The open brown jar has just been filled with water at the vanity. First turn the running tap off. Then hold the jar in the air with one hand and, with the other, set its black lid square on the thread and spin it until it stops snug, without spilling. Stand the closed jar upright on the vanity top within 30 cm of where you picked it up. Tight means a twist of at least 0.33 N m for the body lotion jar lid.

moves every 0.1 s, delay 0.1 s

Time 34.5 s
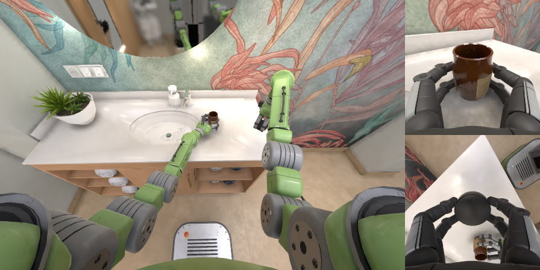C554 R580644374500600500441500419052t519467646i518534646m482533646r482466646e563602302 L518673409555521581583500444057t518536646i518463646m482464646r482536646e464632288

Ri501455481m501457482r501544482
Ri502455481m502457482r502544482
Ri502455481m502457482r502544482
R497499500500499500500i502455481m502457482r502544482 L499497499
R493499502500497500500i502455481m502457482r502544482 L499495499
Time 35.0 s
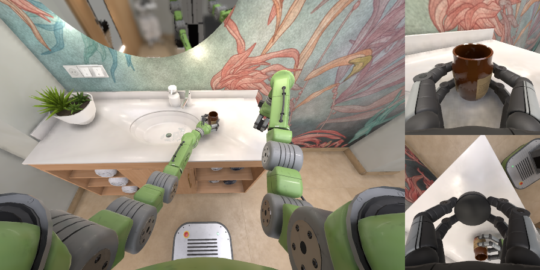C554 R580644374500600499441500419052t519467646i518534646m482533646r482466646e563602301 L518673409555521581583500444057t518536646i518463646m482464646r482536646e464632288

R486499505500494500500i502455481m502457482r502544482 L500491498
R478499510501490500500i502455481m502457482r502544482 L501488497
R471499514501486500500i502455481m502457482r502544482 L504487495
R466499517500484500500i502455481m502457482r502544482 L509487493500501500500
R463499518500483500500i502455481m502457482r502544482 L515489490500502500500
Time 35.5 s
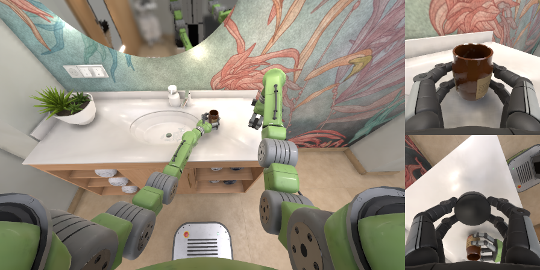C554 R572644379500600500453500412052t519467646i518534646m482533646r482466646e560602305 L519669408555521581583500444057t518536646i518463646m482464646r482536646e464631286

R463499519501483500500i502455481m502457482r502544482 L520492487500502500500
R465499517501484501500i502455481m502457482r502544482 L523495485500502500500
R469499515501486501500i502455481m502457482r502544482 L525496484500503500500
R476499512501488500500i502455481m502457482r502544482 L525495484500503500500
R484499507501492500500i502455481m502457482r502544482 L524495484499502500500
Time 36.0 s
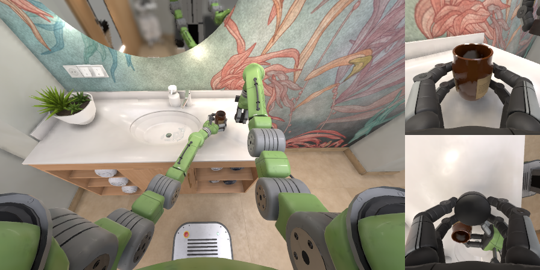C554 R554644389500600499482499402052t519467646i518534646m482533646r482466646e552598313 L531666402558521579581500441057t518536646i518463646m482464646r482536646e467630283

R490499503501496500500i502455481m502457482r502544482 L524495485499502500500
Ri502455481m502457482r502544482 L525496484500503500500
R499498498i502455481m502457482r502544482 L523496486500503500500
Ri502455481m502457482r502544482 L520496487
Ri502455481m502457482r502544482 L515496489500502500500
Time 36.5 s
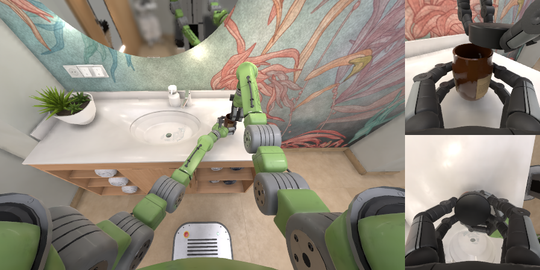C554 R549644392500600500489500401052t519467646i518534646m482533646r482466646e549596315 L544664395561523576578500437057t518536646i518463646m482464646r482536646e472628281

Ri502455481m502457482r502544482 L510498492
Ri502455481m502457482r502544482 L505497496
Rt499531489i502455481m502457482r502544482 L501498498
Ri502455481m502457482r502544482
Ri502455481m502457482r502544482
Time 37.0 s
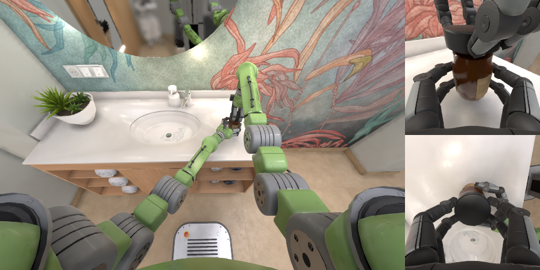C554 R549644392500600500489500401052t519467646i518534646m482533646r482466646e549597315 L549664392562523575577500436057t518536646i518463646m482464646r482536646e473627280

Ri502455481m502457482r502544482
Ri502455481m502457482r502544482 L499498498
Ri502455481m502457482r502544482
Ri502455481m502457482r502544482
Ri502455481m503457482r503544482
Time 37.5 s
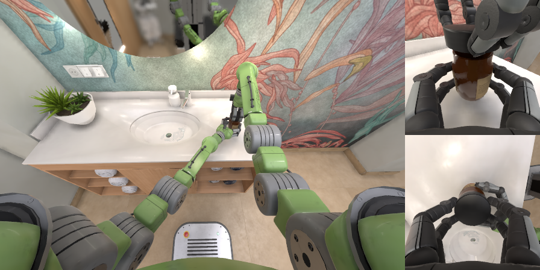C554 R549644392500600500489500401052t519467646i518534646m482533646r482466646e549597315 L549664391562523575577500436057t518536646i518463646m482464646r482536646e473627280

Ri503455481m503457482r503544482
Ri503455481m503457482r503544482
Ri503455481m503457482r503544482
Ri503455481m503457482r503544482
R500501498i503455481m503457482r503544482
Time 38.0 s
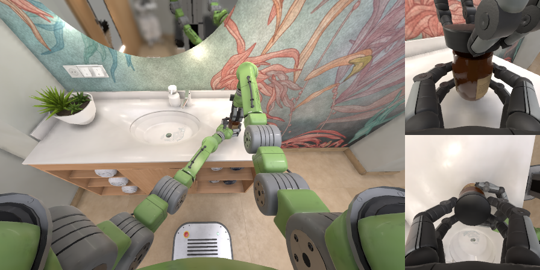C554 R549644392500600500489500401052t519467646i518534646m482533646r482466646e549597315 L549664391562523575577500436057t518536646i518463646m482464646r482536646e473627280

R501503498i503455481m503457482r503544482
R501506498i503455481m503457482r503544483
R500508499i503455481m503457482r503544483
R500509499i503455481m503457482r503544483
R500508498i503455481m503457482r503544482
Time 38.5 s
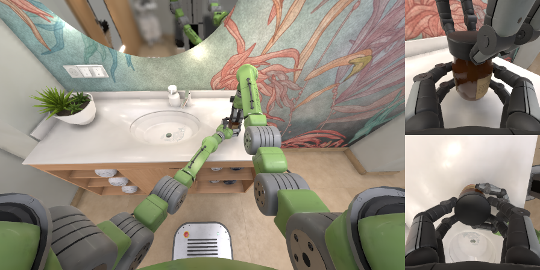C554 R550647392500600500489500401052t519467646i518534646m482533646r482466646e550598315 L549664392562523575577500436057t518536646i518463646m482464646r482536646e473627280

R499505498i503455481m503457482r503544482
R499503498i503455481m503457482r503544482
R499502498i503455481m503457482r503544482
Ri503455481m503457482r503544482
Ri503455481m503457482r503544482
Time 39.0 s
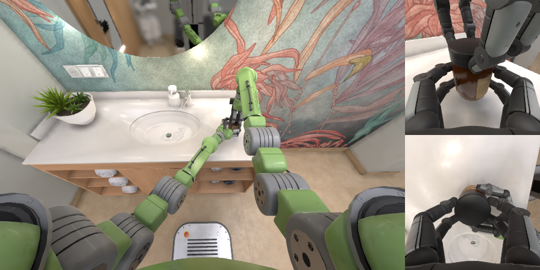C554 R550650392500600500489500401052t519467646i518534646m482534646r482466646e550599315 L549664391562523575577500436057t518537646i518463646m482464646r482536646e473627280

Ri503455481m503457482r503544482
R500501497500502500500i503455481m503457482r503544482
R500501497500511500500i503455481m503457482r503544482
R500501497500523500500i503455481m503457482r503544482
R499501497500538500500i503455481m503457482r503544482 L499497499
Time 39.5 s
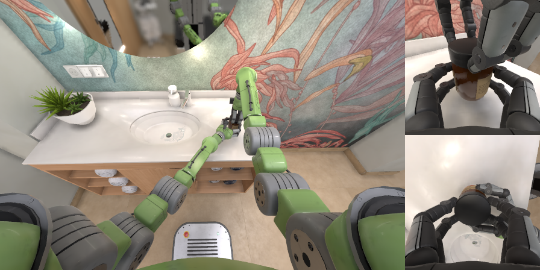C554 R550650392500600500483500402052t519467646i518534646m482534646r482466646e550599315 L549664391562523575577500436057t518537646i518463646m482464646r482536646e473627280

R499501498500550500500i503455481m503457482r503544482
R499502497500554500500i503455481m503457482r503544482
R499502497500555500500i503455481m503457482r503544482e500496500
R499501497500556500500i503455481m503457482r503544482
R499501498501556500500i503455481m503457482r503544483
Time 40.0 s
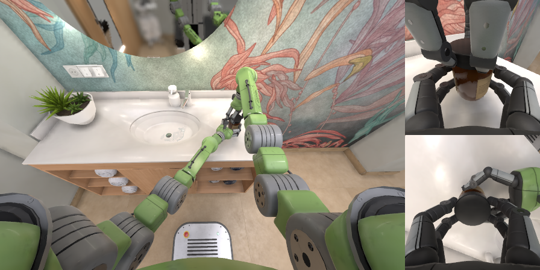C554 R550650392500600500414500449052t519467646i518534646m482534646r482466646e550596315 L549664391562523575577500436057t518537646i518463646m482464646r482536646e473627280

R499501497501556500500i503455481m503457482r503544483
R499501497500555500500i503455481m503456482r503543482
R500501498500555500500i503455481m503456482r503544482
R500501498501556500500i503455481m503457482r503544482e501497501
R499501498501556500500i503455481m503457482r503543482e501501501
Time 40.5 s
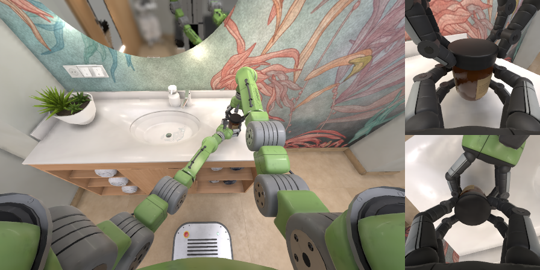C554 R550650392500600500411500546052t519467646i518534646m482534646r482466646e550590314 L549664392562522575577500436057t518537646i518463646m482464646r482536646e473627280

R499501497500555500500i503455481m503456482r503543482e500502501
R499501498500556500500i503455481m504457482r504543482e500501502
R500501498501556500500i503455481m504456482r504543483e500502501
R500501498501556500500i504455481m504457482r504544483e500500501
R500501498500555500500i504455481m504457482r504544483e500501501
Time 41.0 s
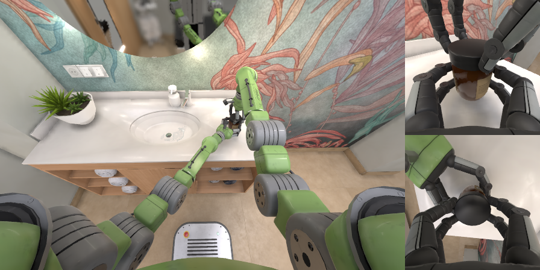C554 R550650392500600500493500600052t519467646i518534646m482533646r482466646e550590314 L549664392562522575577500436057t518536646i518463646m482464646r482536646e473627280

R499500498500555500500i504455481m504457482r504544482e500501501
R499501497500556499500i504455481m504457482r504544482e499502501
R499501497500556499500i504455481m504457482r504543483e499500501
R500500498500555499500i504455481m504457482r504543483e500501501
R500500498500555499500i504455481m504457482r504543483e500500501
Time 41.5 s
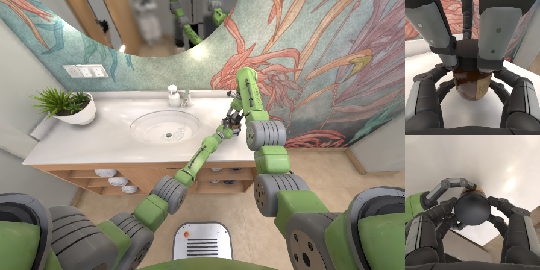C554 R550650392499600500581501558052t519467646i518534646m482534646r482466646e550590314 L549664391562522575577500436057t518536646i518463646m482464646r482536646e473627280

R500500498500553499500i504455480m504457482r504544482e500500501
R500500497500544499500i504455481m504457482r504544483e500501501
R499500497500532500500t499531489i504455481m504457482r504543483
R499500498500519500500i504455481m504457482r504543483
Ri504455481m504456482r504543483
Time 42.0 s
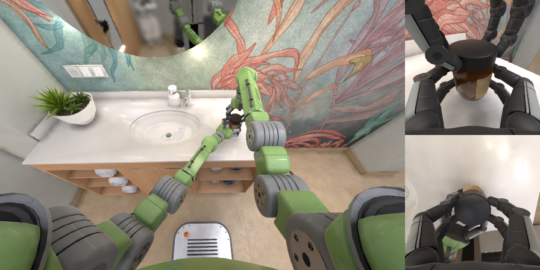C554 R550650392499600500598501479052t519466646i518534646m482534646r482467646e550591314 L549664391564523574576500435057t518536645i518463646m482463646r482536646e473627280

R500500498500504499500i504455481m504456482r504543483 Li500547481r500457484
Ri504455481m504456482r504543483
Rt500524493i503465488m503466489r503534489
Rt500508499i501487498m501488498r501512498
Rt500499500i500500501m500500501r500500501
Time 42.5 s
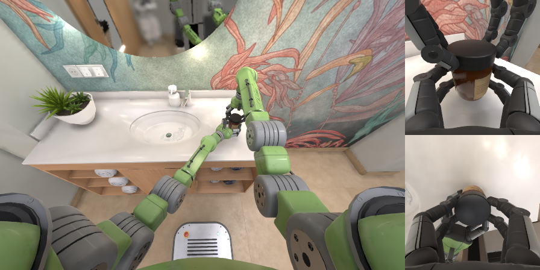C554 R550650392499600500597501476052t518466646i518534646m482534646r482466646e550590314 L549663391565523573574500433057t518535645i518462647m482462647r482535645e473627280

Rt500499500i500501500m500501500r500499500
Rt500499500i500502500m500502500r500499500 L499499500500496500500
Ri500502500m500502500r500499500
Rt500497500i500505500m500506500r500495500 L499498498
Rt500492500i500510500m500509500r500490500
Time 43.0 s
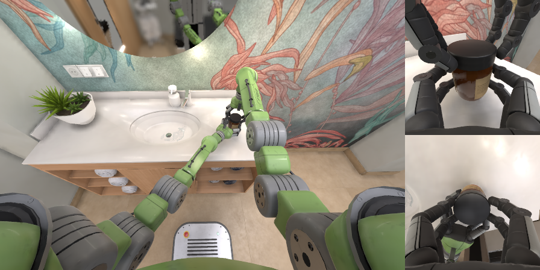C554 R550650392500600500596500473060t518461646i518537647m482536647r482463646e550590314 L549663392563523574576500435057t518535645i518462647m482462647r482535645e473627280

Rt500492500i500508500r500489500
Rt500495500i500504500r500495500
Rt501500500 L499499498
R498496498t500502500r500501500 L499500498
R499494498r500501500 L499501498
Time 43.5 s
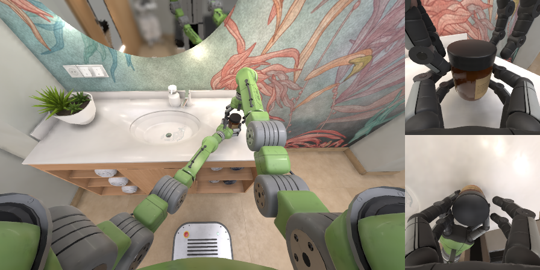C554 R550650392500600500596500472076t518453646i518545647m482544647r482454646e550590314 L549663392562523575577500436057t518535645i518462647m482462647r482535645e473626280

R501489498501499500500 L499505498
R504485498503498500500 L499510498
R510483498507497500500 L498513498
R517484497511496500500 L498514498501500500500
R522486496514494499500 L498512498
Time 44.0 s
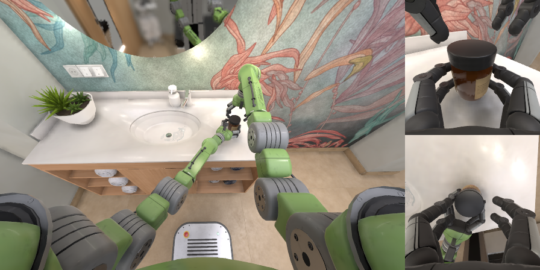C554 R552645392500600505597502475074t518455646i518545647m482544647r482454646e551591311 L549668391562523575577500436057t518535645i518462647m482462647r482535645e473630280

R524488496516493498500 L499508498
R524490497515493498500e510528479 L499504498e501501502
R521492497513494498500 L499502498
R515494498510495499500
R509495499507497499500
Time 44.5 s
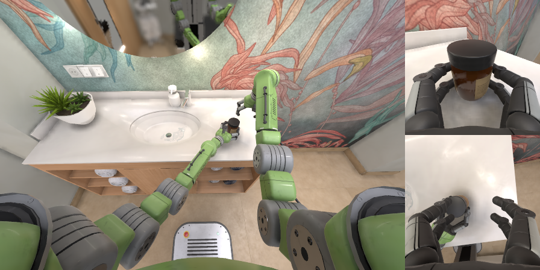C554 R564639392500595532599504487074t518455646i518545647m482544647r482454646e556604299 L549673391562522575577501436057t518535645i518462647m482462647r482535645e473633281

R503497499
hold
hold
hold
hold
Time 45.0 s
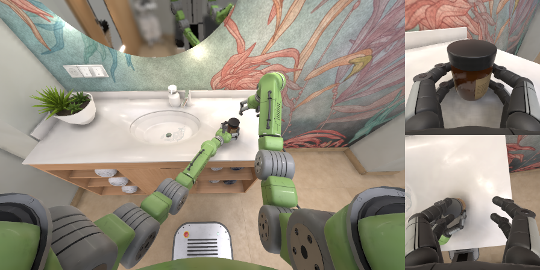C554 R567638392500593538599504490074t518455646i518545647m482544647r482454646e557606296 L549673391562522575577501436057t518535645i518462647m482462647r482535645e473633280

L499499499t500484497i500526494m500527494r500477495
Lt500501500i500501500m500501500r500499500
Li500499500m500499500r500501500
Lt500501500i500498500m500498500r500501500
Lt500501500m500498500r500501500
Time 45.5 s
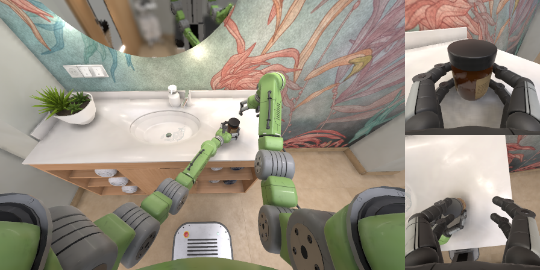C554 R567638392500593537599504490074t518455646i518545647m482544647r482454646e557606296 L549673392562522575577501436061t518538645i518460647m482461647r482537646e473634281

Lt500502500i500498500m500498500r500501500
Lt500509500i500492500m500493500r500509500
Lt500513501i500487500m500488500r500514501
Lt500517501i500484500m500484500r500518501
Lt500514500i500487499m500486499r500515500
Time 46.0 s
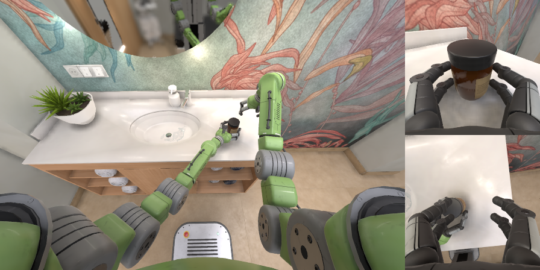C554 R567638392500593537599504490074t518455646i518545647m482544647r482454646e557606296 L549673392562522575577501436078t518546646i518452647m482453647r482545646e473633281

Lt500509500
hold
Lr500502500
Li500499500m500499500
hold
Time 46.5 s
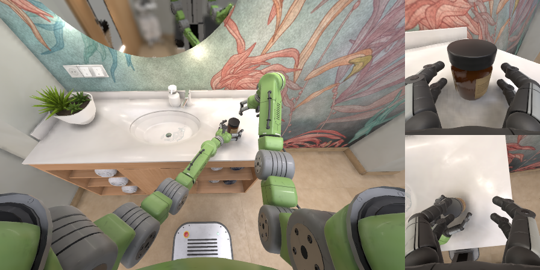C554 R567638392500593537599504490074t518455646i518545647m482544647r482454646e557606296 L549673392562522575577501436105t518561646i518440646m482440646r482560646e473633281

hold
L498498498
L497498496
L494496492
L490495488
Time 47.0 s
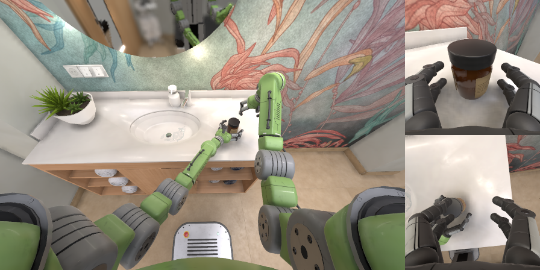C554 R567638392500593537599504490074t518455646i518545647m482544647r482454646e557606296 L548673391562522575577501436105t518561646i518439646m482439646r482560647e473634280

L486493483
L484490480499500500500e487499479
L483487479498500502500
L484483479496500504500
L485481481493500505500
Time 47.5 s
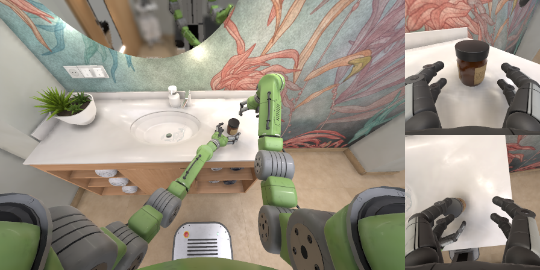C554 R567639392500593537599504490074t518455646i518545647m482544647r482454646e557607296 L542670383562524575577501436105t518561646i518439646m482439646r482560647e467633271

L488477485492500505500
L491479489493500505500
L494485493495500505500e498479497
Re500501501 L496490496497500503500e499490498
Le500497500
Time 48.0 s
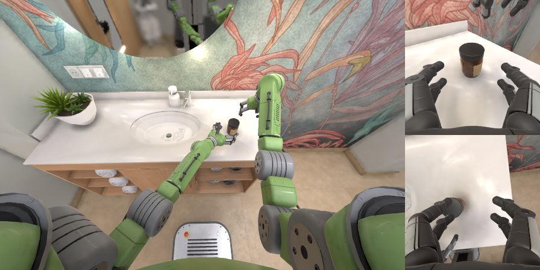C553 R567639392500593537599504490074t518455646i518545647m482544647r482454646e557607297 L536661376559539571577500436105t518561646i518439646m482439646r482560647e464615266

hold
L499499499500500500500
hold
hold
hold
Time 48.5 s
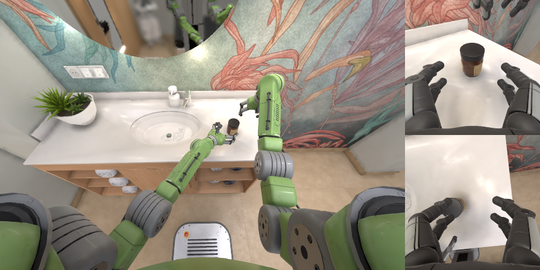C554 R567639392500593537599504490074t518455646i518545647m482544647r482454646e557607296 L535660375558540571577500436105t518561646i518439646m482439646r482560647e464614265

hold
L500500499
hold
hold
hold
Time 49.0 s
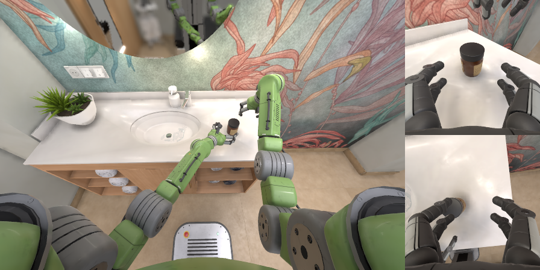C554 R567639392500593537599504490074t518455646i518545647m482544647r482454646e557607297 L535661375558540571577500436105t518561646i518439646m482439646r482560647e464614265

hold
hold
hold
hold
hold
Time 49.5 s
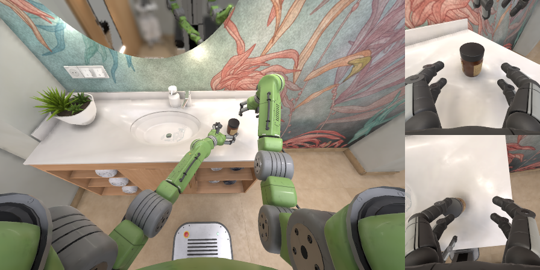C554 R567639392500593537599504490074t518455646i518545647m482544647r482454646e557607297 L535661375558540571577500436105t518561646i518439646m482439646r482560647e464614265

hold
hold
hold
hold
hold
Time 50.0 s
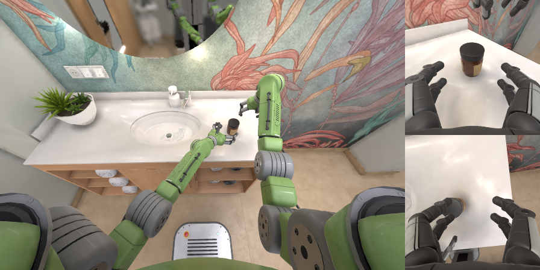C554 R567639392500593537599504490074t518455646i518545647m482544647r482454646e557607297 L535661375558540571577500436105t518561646i518439646m482439646r482560647e464614265

hold
hold
hold
hold
hold
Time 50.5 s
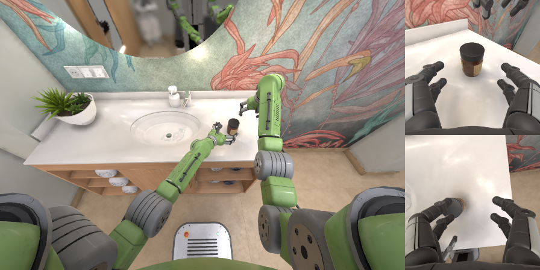C554 R567639392500593537599504490074t518455646i518545647m482544647r482454646e557607297 L535661375558540571577500436105t518561646i518439646m482439646r482560647e464614265

done
